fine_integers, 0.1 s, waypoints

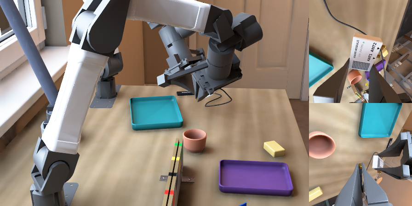R 354 9 118, -4 61 -79, -48 68 55, 7. L 374 125 89, 41 -43 -81, 74 -36 57, 44. Camera 344 -998 538, -9 91 -40, 100 9 -3
35388,939,11835,-7362,27644,9625,718,37406,12549,8857,21763,12676,1979,4407

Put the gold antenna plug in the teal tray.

31477,-81,11599,-7034,28316,7984,0,40797,12107,8932,20184,17575,637,3419
